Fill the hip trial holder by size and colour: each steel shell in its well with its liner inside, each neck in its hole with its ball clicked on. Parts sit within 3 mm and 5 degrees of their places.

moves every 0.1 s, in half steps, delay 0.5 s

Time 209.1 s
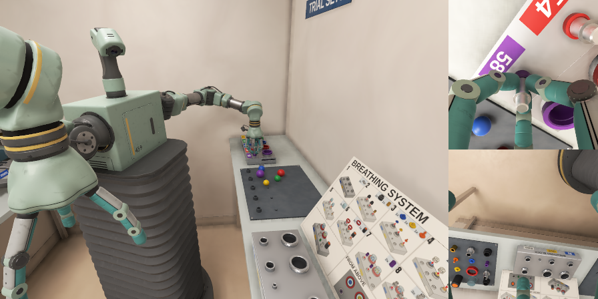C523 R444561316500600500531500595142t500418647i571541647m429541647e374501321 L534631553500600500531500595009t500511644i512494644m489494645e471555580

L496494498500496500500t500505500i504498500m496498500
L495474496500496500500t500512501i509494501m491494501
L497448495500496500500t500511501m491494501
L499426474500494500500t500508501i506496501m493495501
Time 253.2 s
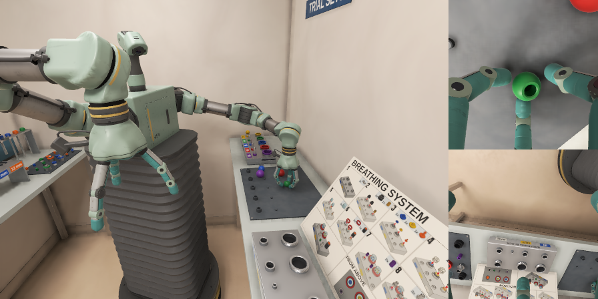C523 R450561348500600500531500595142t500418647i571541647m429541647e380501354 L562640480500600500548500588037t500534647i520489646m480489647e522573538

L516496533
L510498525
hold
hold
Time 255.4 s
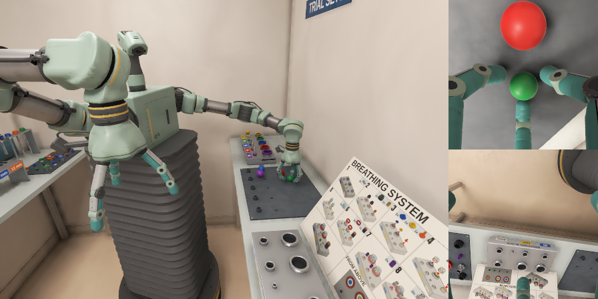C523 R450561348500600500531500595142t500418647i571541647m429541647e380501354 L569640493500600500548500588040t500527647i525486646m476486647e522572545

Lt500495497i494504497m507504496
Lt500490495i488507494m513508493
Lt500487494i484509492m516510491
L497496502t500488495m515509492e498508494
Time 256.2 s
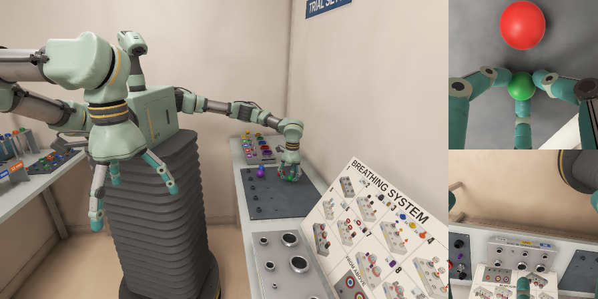C523 R450561348500600500531500595142t500418647i571541647m429541647e380501354 L569640493500600500548500588026t500519646i520489646m482490646e522572545

L483408546500496500500
L476412575500496500500
L468434602500494500500
L464460620
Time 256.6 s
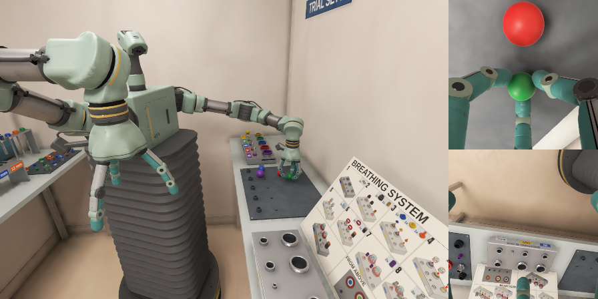C523 R450561348500600500531500595142t500418647i571541647m429541647e380501354 L569636493500600500547500588025t500519646i519489646m483490646e522571545

L458484629498494501500
L459494631
L459498631501494502500
L459498631501496502500
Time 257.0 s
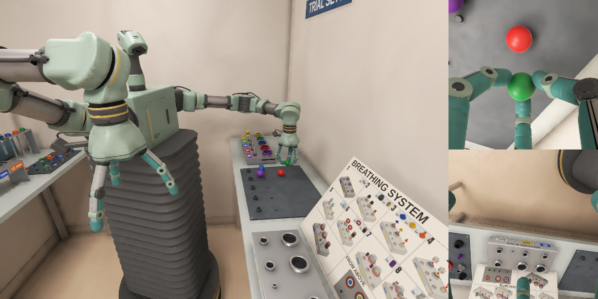C523 R450561348500600500531500595142t500418647i571541647m429541647e380501354 L566621502500600500545500589025t500519646i519489646m483490646e522562555

L458498629501494502500
L458498629
L458498629500494500500
L458496629
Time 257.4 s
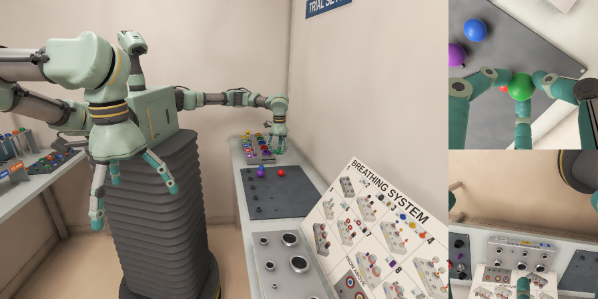C523 R450561348500600500531500595142t500418647i571541647m429541647e380501354 L559617525501600500542500591025t500519646i519489646m483490646e514560576

L458498629500494500500
L460498628
L460498628501494502500
L460498628501494502500
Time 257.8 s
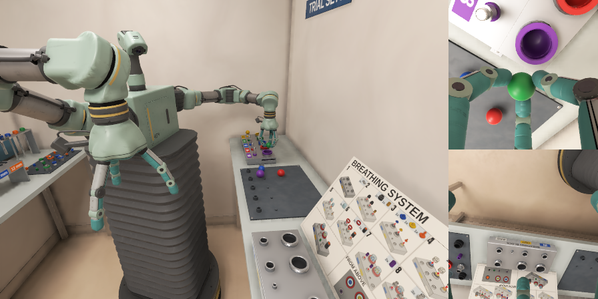C523 R450561348500600500531500595142t500418647i571541647m429541647e380501354 L552618548500600500539500592025t500519646i519489646m483490646e501558594

L461498629500494500500
L458498629
L459498623500496500500
L462502614502496499500
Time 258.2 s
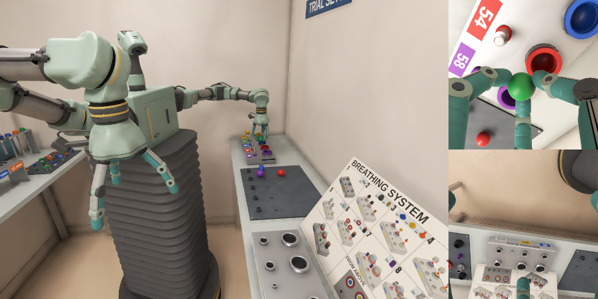C523 R450561349500600500531500595142t500418647i571541647m429541647e380501354 L544617571500600500536500593025t500519646i519489646m483490646e486555607

L472508593502496499500
L478512566502496499500
L486510536
hold
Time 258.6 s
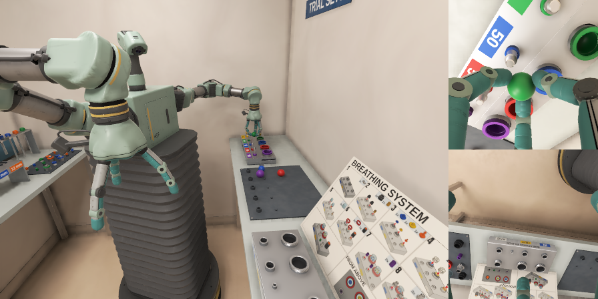C523 R450561349500600500531500595142t500418647i571541647m429541647e380501354 L537618595500600500533500594025t500519646i519489646m483490646e472551616

L497498502
hold
hold
hold
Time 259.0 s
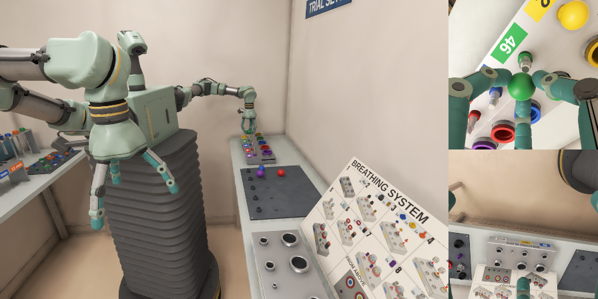C523 R450561349500600500531500595142t500418647i571541647m429541647e380501354 L532620611500600500531500595025t500519646i519489646m483490646e464548619

hold
L498498497
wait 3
L498504501
L499510503
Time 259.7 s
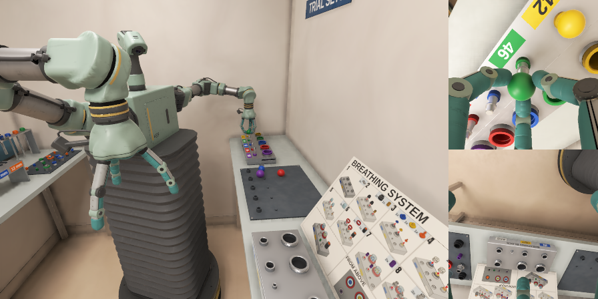C523 R450561349500600500531500595142t500418647i571541647m429541647e380501354 L532620612500600500531500595025t500519646i519489646m483490646e463548619

L499514503
L499514503i484508492m515508493
hold
hold
L499498498
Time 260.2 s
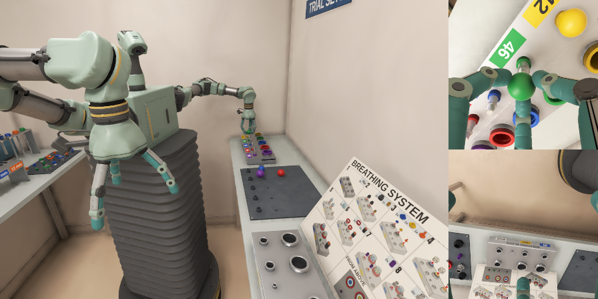C523 R450561349500600500531500595142t500418647i571541647m429541647e380501354 L532620611500600500531500595025t500519646i519489646m483490646e463548619

Lt500493497i489506495m511505495
hold
L497498499
Lt500497499i495503498m505503498
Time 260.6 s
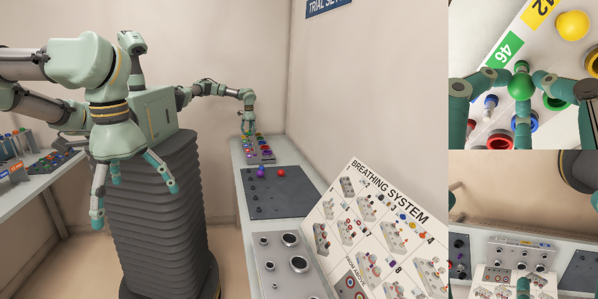C523 R450561349500600500531500595142t500418647i571541647m429541647e380501354 L532623612500600500531500595025t500519646i519489646m482490646e464548619

Lt500499500i499500500m500501500
Lt500501500i501499500m499499500
Lt500503500i502498500m498499500
Lt500504500i503498500m497498500
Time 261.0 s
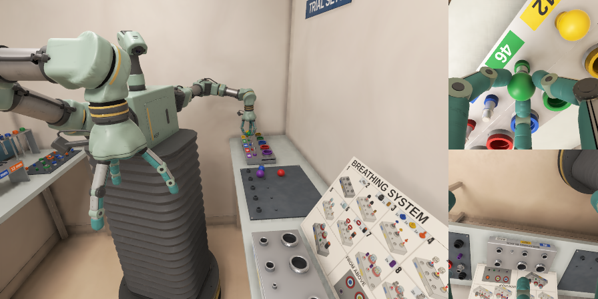C523 R450561349500600500531500595142t500418647i571541647m429541647e380501354 L532623612500600500531500595026t500519646i519489646m482490646e464548619

hold
Lt500503500
Li500501500m498499500
Lt500502500i500501500
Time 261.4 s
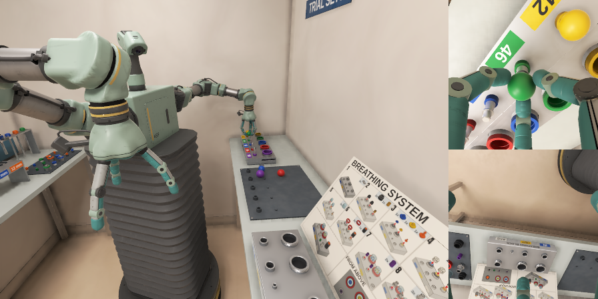C523 R450561349500600500531500595142t500418647i571541647m429541647e380501354 L532623612500600500531500595028t500520647i520488646m481489647e464548619

hold
hold
L496498498
hold
hold
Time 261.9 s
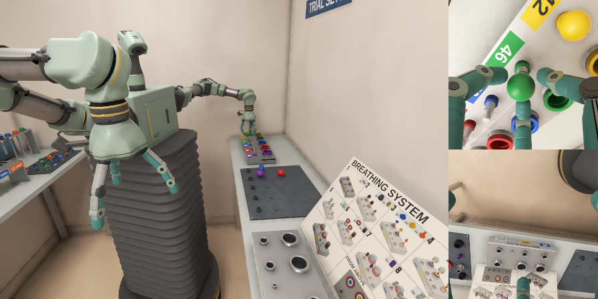C523 R450561349500600500531500595142t500418647i571541647m429541647e380501354 L532623612500600500531500595036t500526647i523487646m477487647e464548619

hold
L499482498
L499468498
L497458499
L497458499
L497470499
hold
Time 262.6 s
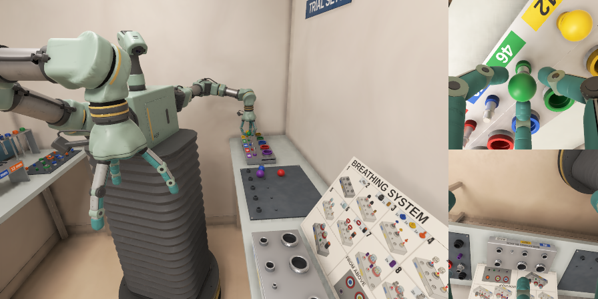C523 R450561349500600500531500595142t500418647i571541647m429541647e380501354 L532623612500600500531500595037t500526647i523487646m477487647e463548619

hold
hold
Lt500496500i496501500m504502500
Lt500495500i496502500m505503500
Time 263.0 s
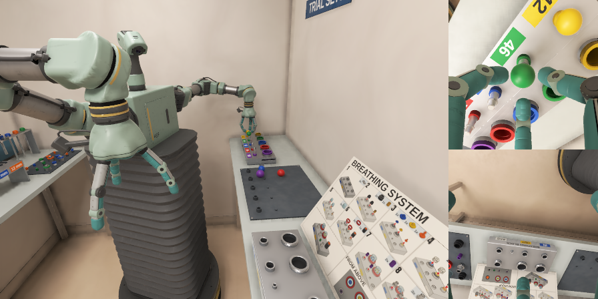C523 R450561349500600500531500595142t500418647i571541647m429541647e380501354 L532617611500600500531500595037t500526647i523487646m477487647e462547619

Lt500495500i496502500m505503500
Lt500495500i496502500m505503500
Lt500495500i496502500m505503500
Lt500495500i496502500m505503500
Lt500495500i496503500m505503500
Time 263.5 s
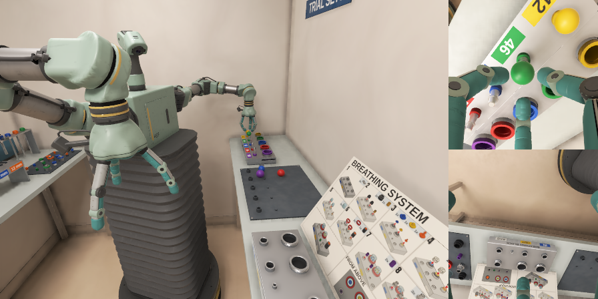C523 R450561349500600500531500595142t500418647i571541647m429541647e380501354 L532616612500600500531500595034t500524647i521488646m478488647e462547619

Lt500495500i496503500m505503500
Lt500495500i496503500m505503500
Lt500495500i495502500m505503500
Lt500495500i495502500m506503499
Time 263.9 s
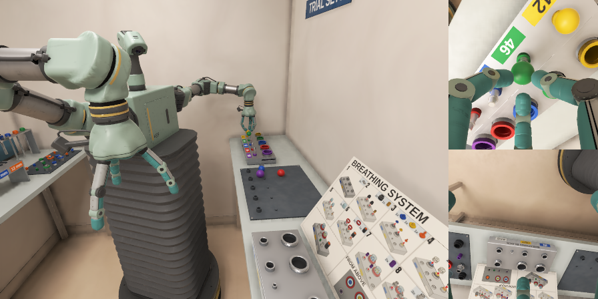C523 R450561349500600500531500595142t500418647i571541647m429541647e380501354 L532616612500600500531500595021t500518647i517490647m484491647e462547619

Lt500495500i495502500m506503499
L498498501t500495500i495503500
L498504501i495503500
L498512501t500497498i497502498m504503498
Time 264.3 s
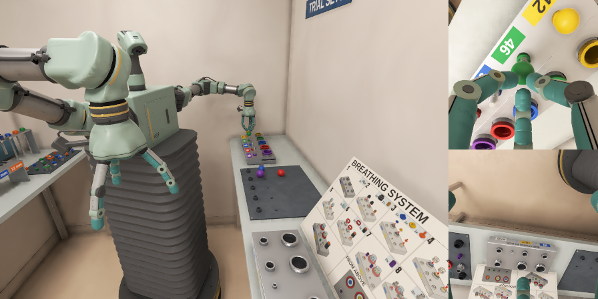C523 R450561349500600500531500595142t500418647i571541647m429541647e380501354 L532616612500600500531500595009t500512647i512493647m490494647e462547619

L497520499t500494497i494504496m507505496
L497526499
L496532501
L497536502
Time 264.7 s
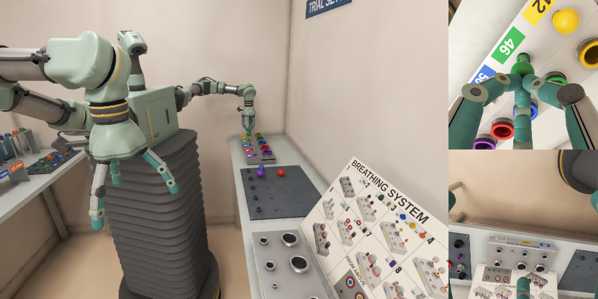C523 R450561349500600500531500595142t500418647i571541647m429541647e380501354 L532616612500600500531500595000t500507648i508495648m494496648e462547619

L497536502t500492496i492504496m510506495
hold
hold
hold
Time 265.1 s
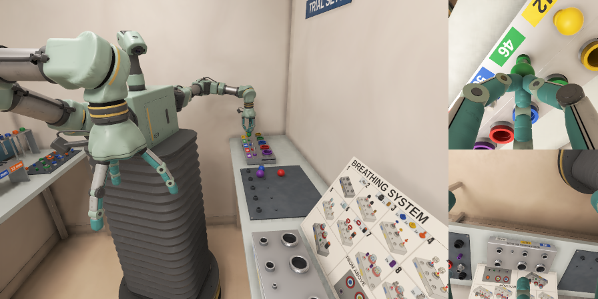C523 R450561348500600500531500595142t500418647i571541647m429541647e380501354 L532619611501600500530500595000t500507647i507496647m494497647e463547619

L495510503t500494496i494502497m508503496
L496494501t500506499i504496500m496497499
L497480492t500519500i516489501m484489500
L499470474t500521500i519488501m480487500
L500470437t500516500
L502480401500500500500m491495500
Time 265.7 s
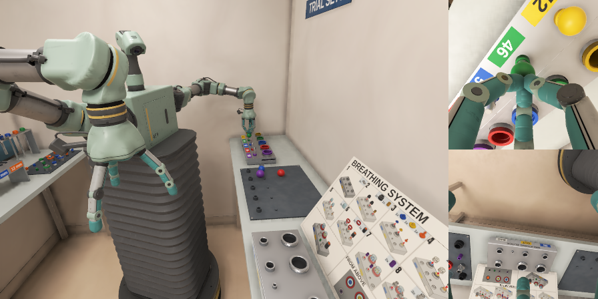C523 R450561348500600500531500595142t500418647i571541647m429541647e380501354 L532620611502600500530499595000t500508648i507497646m494498647e463548619

L506490379
L508496375498498501500
L509498377
L507498376
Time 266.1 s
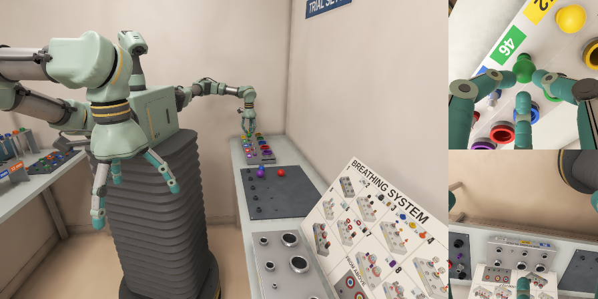C523 R451561349500600500531500595142t500418647i571541647m429541647e380501354 L532618610500600500530500595028t500523647i518489647m482490647e463547619

L505498377e565520467
L505496377500498500500e572516460
L507496376e575518453
L507498376
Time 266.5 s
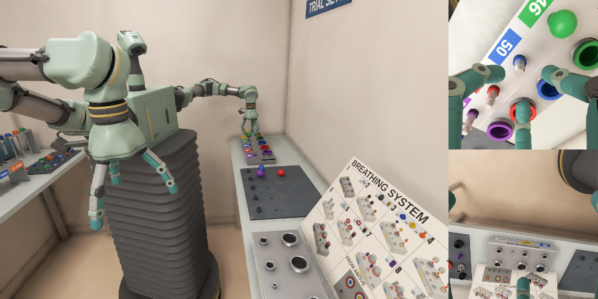C523 R450561348500600500531500595142t500418647i571541647m429541647e380501354 L534616591500600500530500595045t500530647i526485647m474485647e469550617

L507498376
L508498378
L508500378
L506506379499498498500
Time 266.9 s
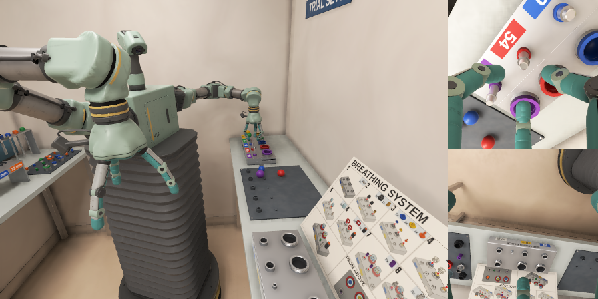C523 R450561349500600500531500595142t500418647i571541647m429541647e380501354 L535616568500600500529500596045t500531647i526485647m473485647e480553611

L506520386
L505534402
L504546432
L501546463
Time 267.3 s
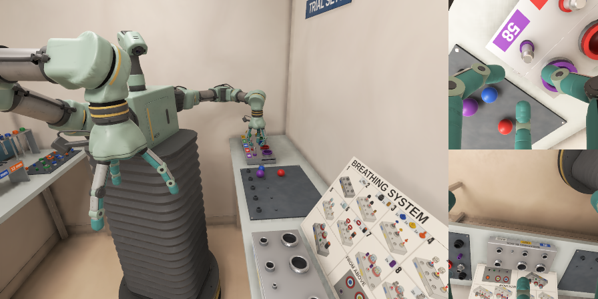C523 R450561348500600500531500595142t500418647i571541647m429541647e380501354 L537616545500600500529500596045t500531647i526485647m473485647e494557601

L498530487
L498514497
hold
hold
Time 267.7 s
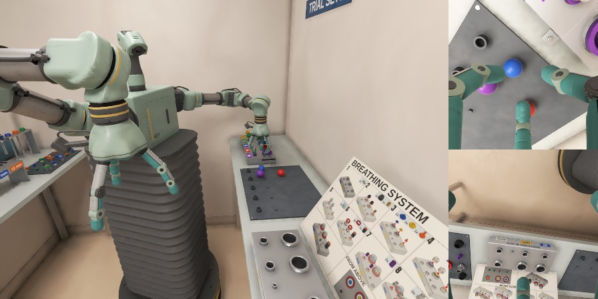C523 R450561348500600500531500595142t500418647i571541647m429541647e380501354 L539619524500600500528500596045t500531647i526485647m473485647e506562587

hold
hold
hold
L499498506
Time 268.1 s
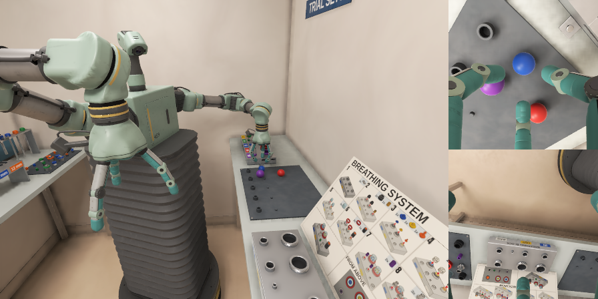C523 R450561348500600500531500595142t500418647i571541647m429541647e380501354 L539626519500600500528500596045t500531647i526485647m473485647e508566583

hold
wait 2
L498518501
L498538501
L498556501
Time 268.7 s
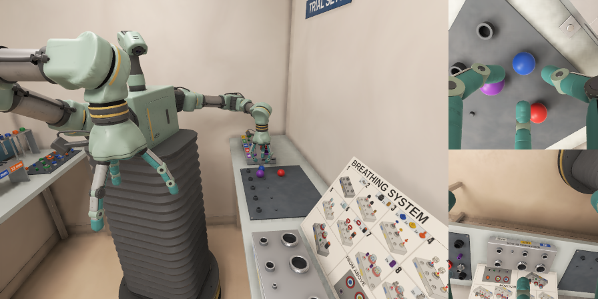C523 R450561348500600500531500595142t500418647i571541647m429541647e380501354 L539626519500600500528500596045t500531647i526485647m473485647e508566583

L498556501
L498548501
L498536501
L498520501
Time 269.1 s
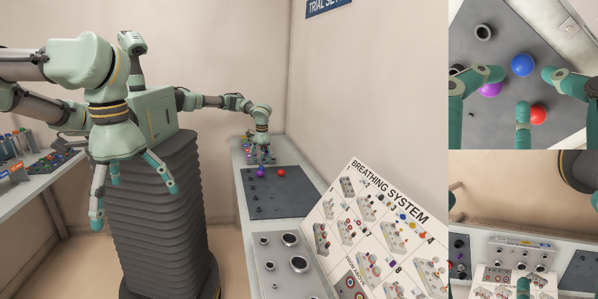C523 R450561348500600500531500595142t500418647i571541647m429541647e380501354 L539628520500600500528500596045t500531647i526485647m473485647e508567583

hold
hold
hold
Lt500495500i496502500m504502500
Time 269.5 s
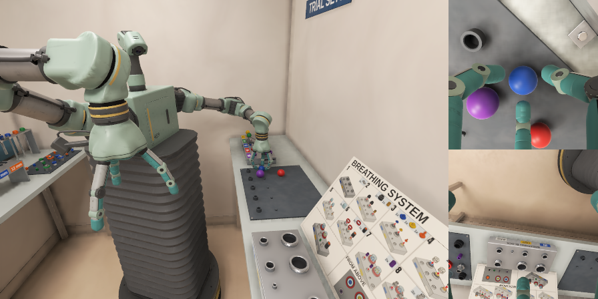C523 R450561348500600500531500595142t500418647i571541647m429541647e380501354 L539638520500600500528500596045t500531647i526485647m473485647e507572582

Lt500494500i495503500m505503500
Lt500494500i495503500
Lt500494500i495503500m505503500
Lt500494500i495503500m505503500
Lt500496500i495503500m505503500
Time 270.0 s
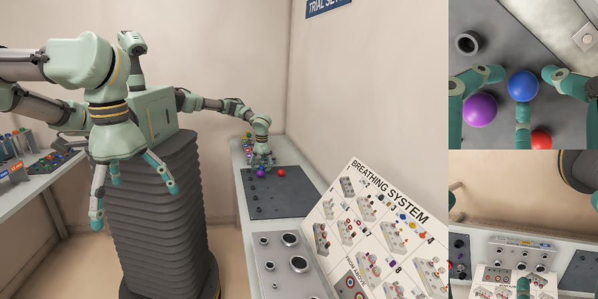C523 R450561348500600500531500595142t500418647i571541647m429541647e380501354 L539640520500600500528500596045t500530647i526485647m474485647e507574582

Lt500496498i495503498m505503498
Lt500492496i489506495m510506495
Lt500487493i484509491m516509491
Lt500487494
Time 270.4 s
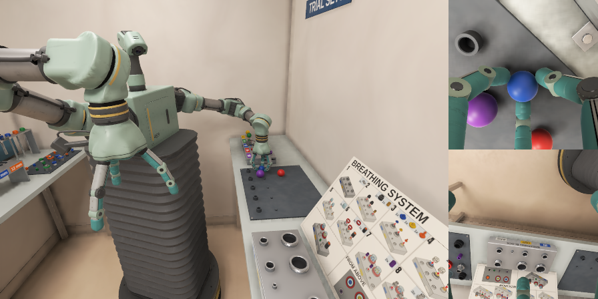C523 R450561348500600500531500595142t500418647i571541647m429541647e380501354 L539640520500600500528500596032t500523647i521488647m479488647e507574582

L498494501
L498480501
L499460503t500488495
L498436508
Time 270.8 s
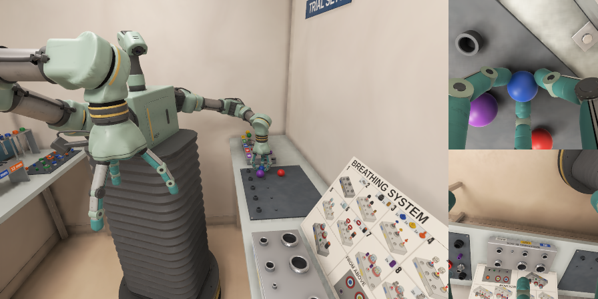C523 R450561348500600500531500595142t500418647i571541647m429541647e380501354 L539640520500600500528500596029t500521647i519489647m480489647e507574582

L497416517
L496404539
L492402566
L489424597501502502500
L488450616
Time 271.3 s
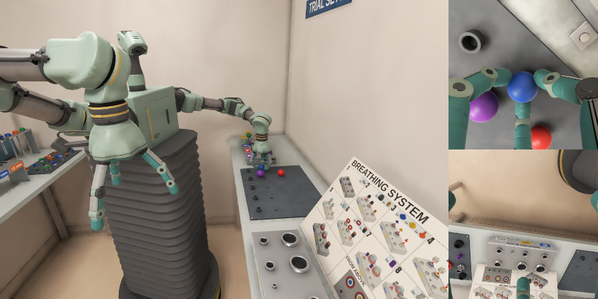C523 R450561348500600500531500595142t500418647i571541647m429541647e380501354 L539637520500600500528500596028t500521646i519489647m481488647e507572582

L487476628
L487490633
L487498636500502500500
L486498634
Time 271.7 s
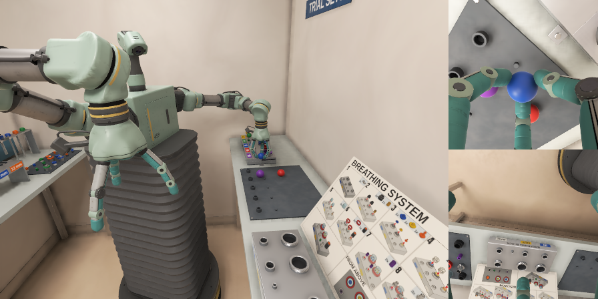C523 R450561348500600500531500595142t500418647i571541647m429541647e380501354 L539621526501600500528500596028t500521646i519489647m481488646e505563588

L487498633
L487500633
L487502628500502500500
L488508620
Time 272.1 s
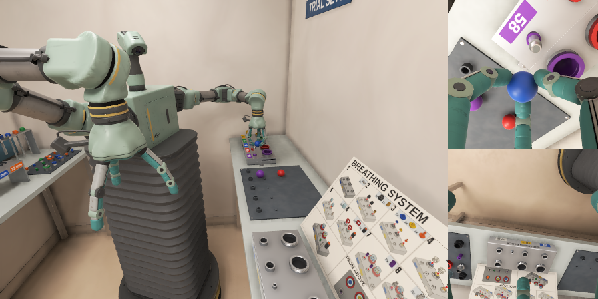C523 R450561348500600500531500595142t500418647i571541647m429541647e380501354 L537615548500600500529500596028t500521646i519489647m481488646e492557602

L490514594m514511492
L492520566
L495514535
L497506514
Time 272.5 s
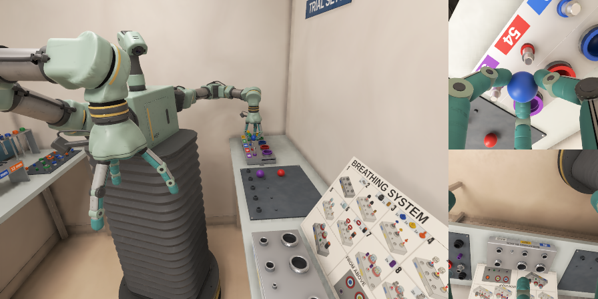C523 R450561348500600500531500595142t500418647i571541647m429541647e380501354 L535615572500600500530500595028t500521646i519489646m481488647e477553613

hold
hold
hold
Li486507493m514512492
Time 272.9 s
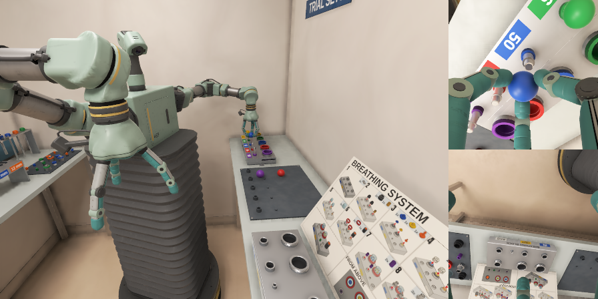C523 R450561349500600500531500595142t500418647i571541647m429541647e380501354 L533618590500600499531501595028t500521646i518489646m481488647e468550617

hold
L498496497
hold
hold
Li488508494
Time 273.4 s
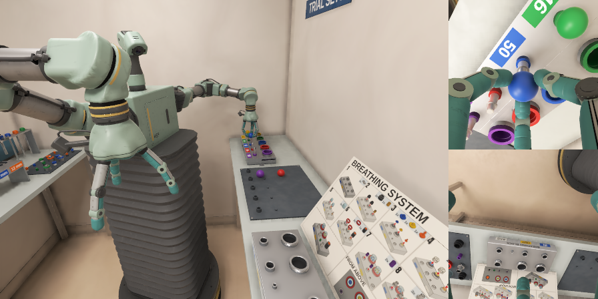C523 R450561348500600500531500595142t500418647i571541647m429541647e380501354 L533619592500600500531500595028t500521646i518489646m480488647e468550618

hold
hold
L497504502
L497510502
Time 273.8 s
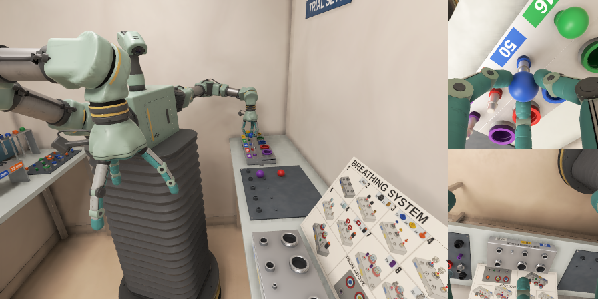C523 R450561349500600500531500595142t500418647i571541647m429541647e380501354 L533619592500600500531500595028t500521646i518489646m480488647e468550617

L497514502
L497514499
L497508499
hold
